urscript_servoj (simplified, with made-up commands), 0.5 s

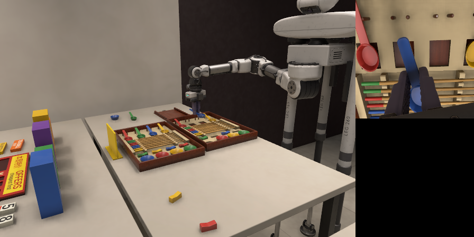R joints 105 100 -92 97 -80 87 70, 529 -440 88, -1 1 -100, -98 -20 0, 14. Torso joints 583. Base. Camera 1232 778 492, -41 -86 -30, -89 44 -4
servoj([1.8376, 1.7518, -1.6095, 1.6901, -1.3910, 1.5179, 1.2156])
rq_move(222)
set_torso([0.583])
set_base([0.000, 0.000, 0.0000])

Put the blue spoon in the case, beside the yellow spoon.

servoj([1.9181, 1.7221, -1.6561, 1.6268, -1.4225, 1.4796, 1.2577])
rq_move(236)
set_base([0.000, 0.000, -0.0001])
